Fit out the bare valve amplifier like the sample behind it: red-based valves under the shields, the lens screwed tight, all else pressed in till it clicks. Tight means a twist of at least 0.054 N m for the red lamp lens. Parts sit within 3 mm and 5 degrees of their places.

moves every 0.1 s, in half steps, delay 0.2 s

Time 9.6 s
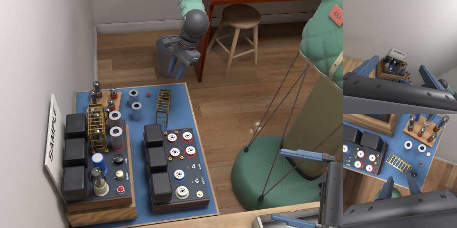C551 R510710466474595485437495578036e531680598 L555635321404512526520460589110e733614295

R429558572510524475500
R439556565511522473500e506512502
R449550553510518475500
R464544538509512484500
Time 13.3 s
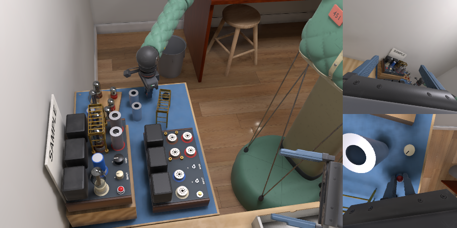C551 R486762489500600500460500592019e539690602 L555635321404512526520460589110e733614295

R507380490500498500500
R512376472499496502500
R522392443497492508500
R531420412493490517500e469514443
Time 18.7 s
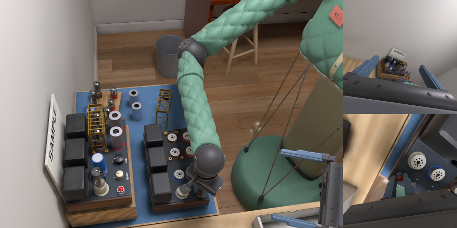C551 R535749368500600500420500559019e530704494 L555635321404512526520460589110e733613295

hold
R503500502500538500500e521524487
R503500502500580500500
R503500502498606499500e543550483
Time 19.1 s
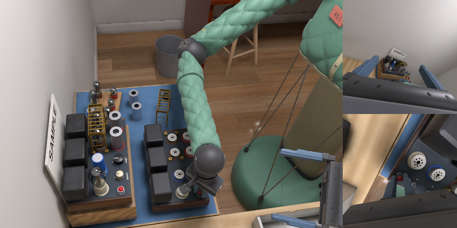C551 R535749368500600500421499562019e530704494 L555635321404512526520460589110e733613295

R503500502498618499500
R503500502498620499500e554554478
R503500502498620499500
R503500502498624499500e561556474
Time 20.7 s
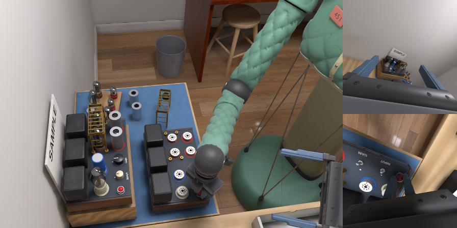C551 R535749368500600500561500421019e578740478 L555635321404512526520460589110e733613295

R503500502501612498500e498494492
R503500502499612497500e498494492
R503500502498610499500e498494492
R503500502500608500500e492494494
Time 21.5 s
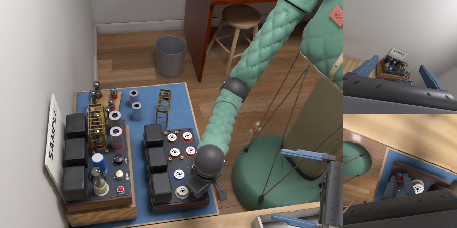C551 R535749368499600500421499439019e576740479 L555635321404512526520460589110e733613295

hold
R499496502500490500500e473484501
R502496501500456500500e417456526
R501496503500422500500e366422544
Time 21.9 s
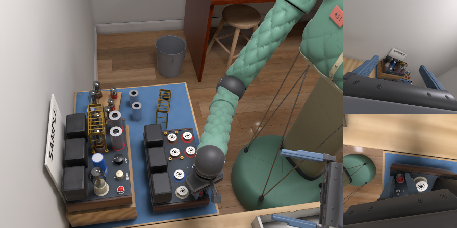C551 R535750368500600500413500450029e573738481 L555635321404512526520460589110e733613295

R495496507500402500500e375414538
R498496506499394497500
R503496502499388497500
R503496502500386500500
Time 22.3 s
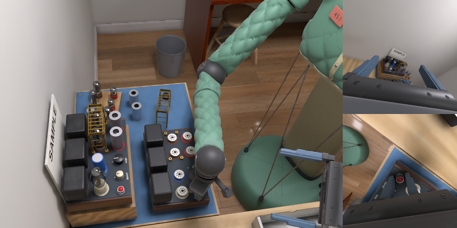C551 R535750368499600500454500411029e552727489 L555635321404512526520460589110e733613295

R502494501500386500500
R501496503498388499500e460452499
R499496502498386499500
R499498504500388500500
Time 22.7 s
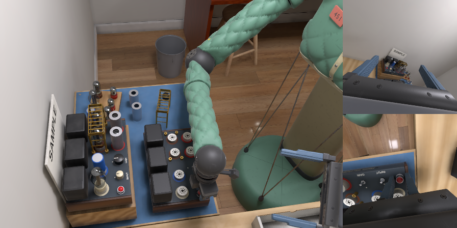C551 R536750368499600500534500406029e539715493 L555635321404511526520460589110e733613295

R501494503500386500500
R501496503500386500500e472456491
R501496503500386500500
R503496502500384500500
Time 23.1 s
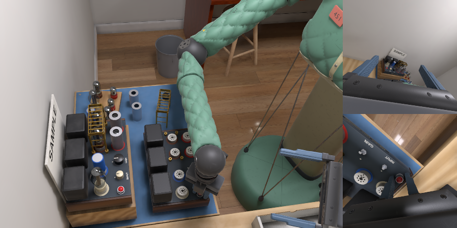C551 R535750368499600500592501461029e530704494 L555635321404512526520460589110e733613295

R501494503500388500500
R501496503500386500500e483460486
R501498503501388498500
R501496503501388498500
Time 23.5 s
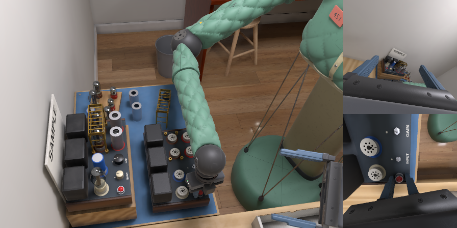C551 R535750368499600500590501543029e524694494 L555635321404512526520460589110e733613295

R499494502500388500500
R501496503500388500500e490470486
R502498504500386500500
R503498502500386500500
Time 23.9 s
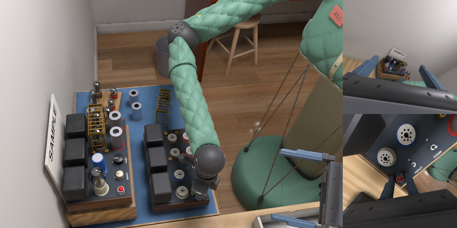C551 R535750368499600500530500596029e520685494 L555635321404512526520460589110e733613295

R502496501500384500500
R502496501500390500500
R501496503500398500500
R501496503500414500487
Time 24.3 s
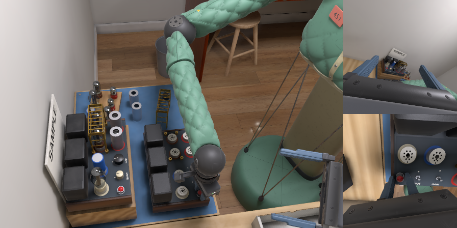C551 R535750368499600500449500586029e517678493 L555635321404512526520460589110e733613295

R501496503500448500500
hold
R503496502500498500494
hold
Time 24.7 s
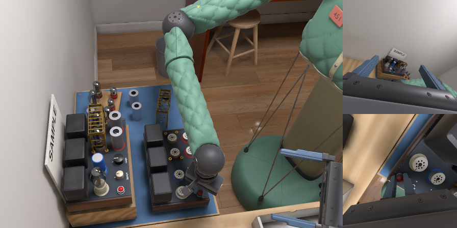C551 R535750368500600500414500551019e515672492 L555635321404512526520460589110e733613295

hold
R503496502500540500500e511524491
R503496502500580500500
R503496502500602500500
R502496504500612500500
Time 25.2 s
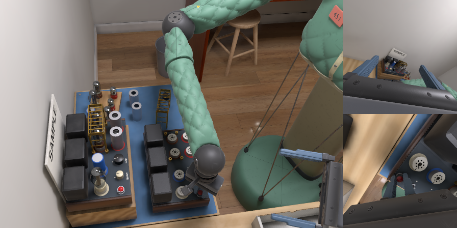C551 R535750368499600500419499559019e516673492 L555635321404512526520460589110e733613295

R502496504500616500500
R502496504500618500500e522544493
R502496504500616500500
R502496504500616500500
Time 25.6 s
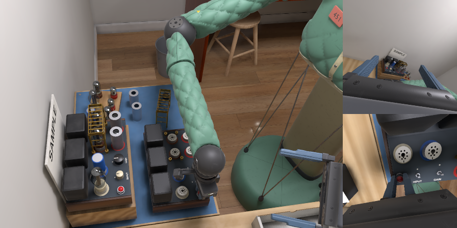C551 R535750368499600500484499599019e518680493 L555635321404512526520460589110e733613295

R502496504500618500500
R502496504501618498500
R502496504500618500500e528550490
R504496505500622500500
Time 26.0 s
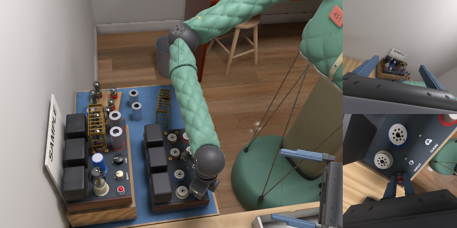C551 R535750368499600501563500578019e521688494 L555635321404512526520460589110e733613295

R504496505500620500500
R505496503500624500500
R505496503501622498500e538552487
R505496503501622498500
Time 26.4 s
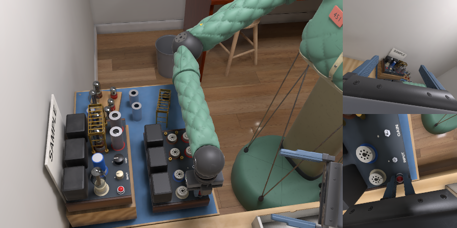C551 R535750368500600501600500503019e526697494 L555635321404512526520460589110e733613295

R505496503500620500500
R505496503500624500500e547556484
R505496503500622500500
R505496503499622497500
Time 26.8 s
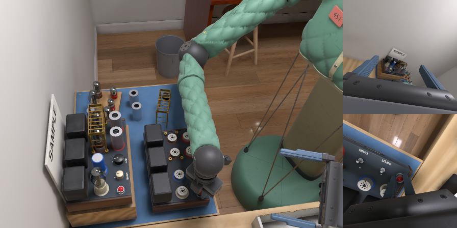C551 R535750368501600501566500425019e533707494 L555635321404512526520460589110e733613295

R505496503499624497500e557554476
R505496503501622498500
R503496502500616500500e532524481
R503496502498608499510e485480494
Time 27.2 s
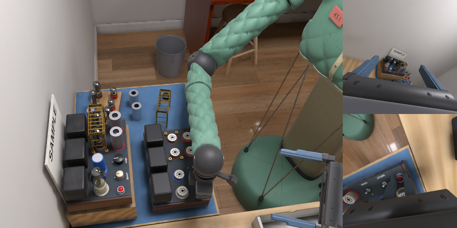C551 R535750368501600500484500401019e543719492 L555635321404512526520460589110e733613295

R503496502499578497500e465462498 L505494503
R502496504501538498500
R501498503500488500500
R502496501500442500500
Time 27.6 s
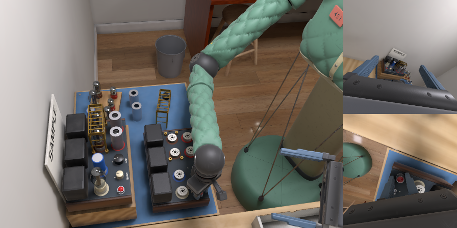C551 R535750368500600499423500436029e543719493 L555635321404512526520460589110e733613295

R499494502500410500500
R499496504500392500500 L505494503
R499498504497388501500
R501496503497384501500
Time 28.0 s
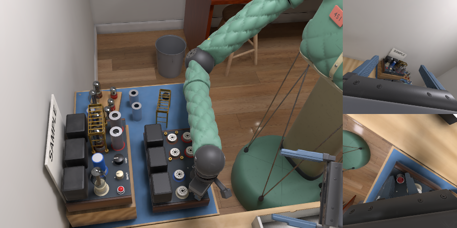C551 R536750368501600500448500414029e538713493 L555635321404512526520460589110e733613295

R501496503498384499500
R501496503500386500500
R502496501499386502500e479460488
R502496501497386501500
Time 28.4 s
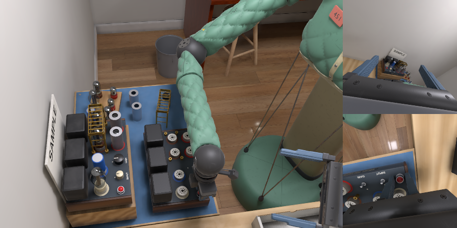C551 R535750368501600500529499404029e529702495 L555635321404512526520460589110e733613295

R501496503498386499500
R499496504500386500500
R501496503500384500500
R501496503497384501500
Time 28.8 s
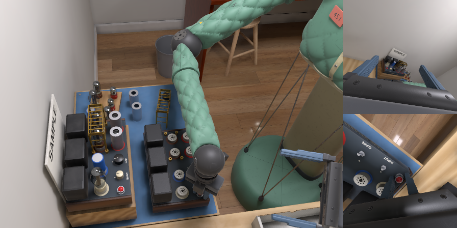C551 R535750368501600499590499457029e524693495 L555635321404512526520460589110e733613295

R501496503497386501500
R501496503500384500500e492470483
R502494501500386500500
R502496501500384500500
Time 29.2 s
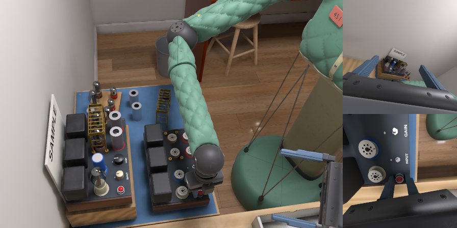C551 R535750368500600499592500540029e519684494 L555635321404512526520460589110e733613295

R501496503499386502500
R502496504497386501500
R501496503498386499500
R501498503500384500500
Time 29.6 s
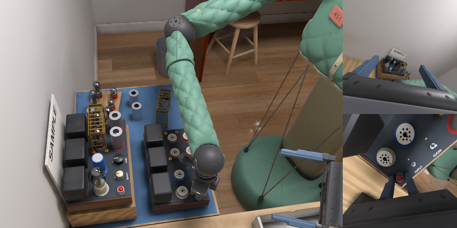C551 R535750368500600500532500595029e517676492 L555635321404512526520460589110e733613295

R502496501499384502500
R501496503499386502500
R501496503500392500500
R501496503500400500487
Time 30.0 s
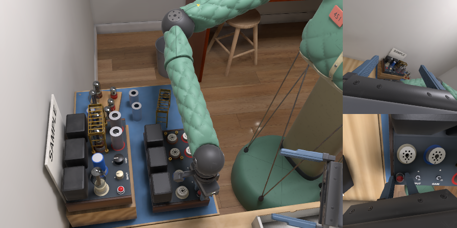C551 R535750368500600499450501587029e515670491 L555635321404512526520460589110e733613295

R501496503500430500500e505498486
R501496503500466500500
R503496502500492500495
hold
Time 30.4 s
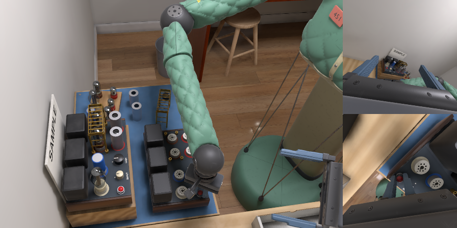C551 R535750368501600500406501535019e514665490 L555635321404512526520460589110e733613295

hold
R503496502500538500500
R503496502500578500500
R503496502498602499500
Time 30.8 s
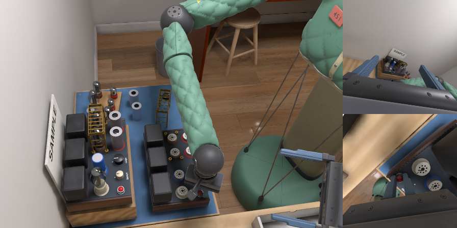C551 R535750368501600500405501532019e514665490 L555635321404512526520460589110e733613295

R503496502498612499500
R503496502498616499500
R503496502498616499500
R503496502499618497500
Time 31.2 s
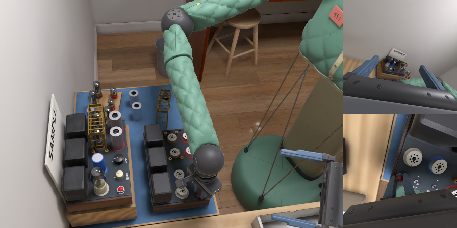C551 R535750368500600499445501583019e515669491 L555635321404512526520460589110e733613295

R503496502499616497500
R503496502500616500500e518544495
R503496502500618500500
R503496502498618499500
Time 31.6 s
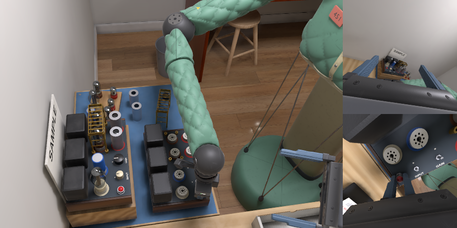C551 R535750368500600499524501597019e516675493 L555635321404512526520460589110e733613295

R503496502498618499500
R503496502500618500500
R503496502501616498500
R505496503499618497500
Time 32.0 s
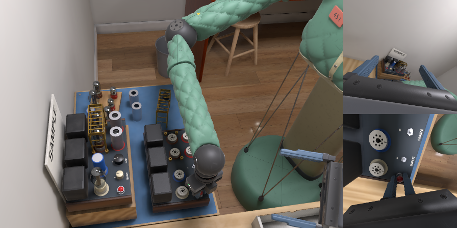C551 R535750368499600499589501546019e519683494 L555635321404512526520460589110e733613295

R505496503498616499500
R505496503500616500500e531550490
R505496503501618498500
R505496503499616497500
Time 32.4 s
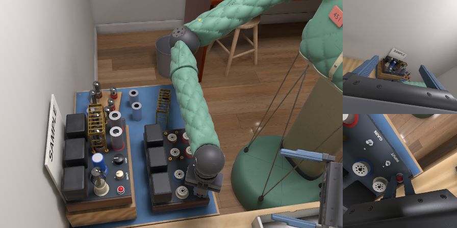C551 R535750368499600500594500465019e523691494 L555635321404512526520460589110e733613295

R505496503499616497500
R505496503499618497500
R505496503501616498500e541552482
R503496502501618498500
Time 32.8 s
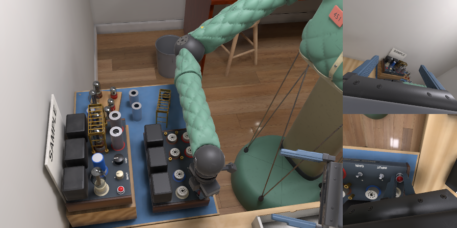C551 R535750368500600500536500407019e528701495 L555635321404512526520460589110e733613295

R504496501498616499500
R503496502498608499500e526524484
R503496502499590497510e515510486
R503496502499558497500
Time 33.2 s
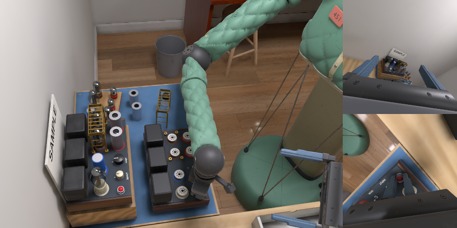C551 R535750368500600500454500411019e536712494 L555635321404512526520460589110e733613295

hold
R502496504500504500500
R501498503500494500500
R501498503500464500500
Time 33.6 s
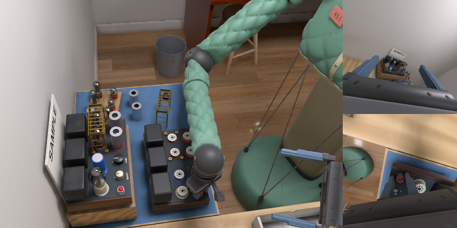C551 R535750368501600500421500439029e538714493 L555635321404512526520460589110e733613295

R501496503500428500500
R501496503500402500500
R501496503498390499500
R501496503498386499500
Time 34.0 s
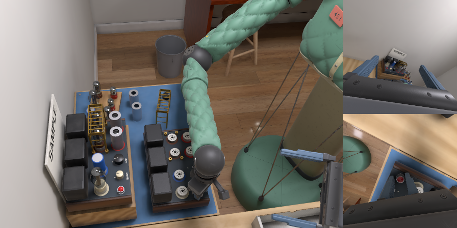C551 R535750368501600500440500420029e535710494 L555635321404512526520460589110e733613295

R501494503497386501500
R501496503497384501500
R501496503500384500500
R501496503500382500500
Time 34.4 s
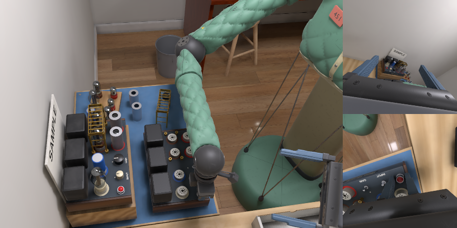C551 R535750368500600500517500401029e528700495 L555635321404512526520460589110e733613295

R502496501498384499500
R501496503498386499500
R501496503498384499500e489468485
R501496503500386500500
